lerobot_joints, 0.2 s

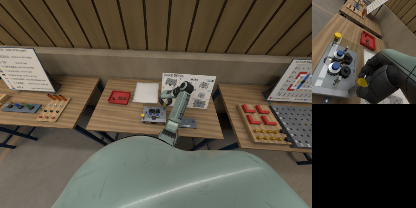R joints 51 25 89 40 -109 -75, 502 -318 159, 0 0 -100, 77 63 0, 19, tips 19 38 148, 31 76 150, 8 75 150, -14 51 68. Torso joints 721. Base. Head -26 56. Camera 93 -31 889, 50 -25 -83, -44 -90 0
{"j1.pos": 50.5, "j2.pos": 25.0, "j3.pos": 89.2, "j4.pos": 39.7, "j5.pos": -109.1, "j6.pos": -74.7, "grip.pos": 16, "thumb_x.pos": 19.3, "thumb_y.pos": 37.5, "thumb_z.pos": 148.0, "index_x.pos": 30.7, "index_y.pos": 76.3, "index_z.pos": 149.8, "middle_x.pos": 8.0, "middle_y.pos": 75.0, "middle_z.pos": 149.7, "ring_x.pos": -13.8, "ring_y.pos": 50.9, "ring_z.pos": 67.7, "t1.pos": 720.6, "forward.pos": 0.0, "left.pos": 0.0, "turn_left.pos": 0.0, "pan.pos": -26.2, "tilt.pos": 56.1}

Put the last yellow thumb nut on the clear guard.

{"j1.pos": 50.2, "j2.pos": 27.2, "j3.pos": 84.2, "j4.pos": 40.1, "j5.pos": -111.8, "j6.pos": -82.9, "grip.pos": 4, "thumb_x.pos": 20.6, "thumb_y.pos": 52.0, "thumb_z.pos": 143.7, "index_x.pos": 29.4, "index_y.pos": 69.0, "index_z.pos": 147.7, "middle_x.pos": 7.7, "middle_y.pos": 68.0, "middle_z.pos": 147.0, "ring_x.pos": -13.7, "ring_y.pos": 51.0, "ring_z.pos": 67.6, "t1.pos": 720.6, "forward.pos": 0.1, "left.pos": 0.0, "turn_left.pos": 0.0, "pan.pos": -26.0, "tilt.pos": 56.1}
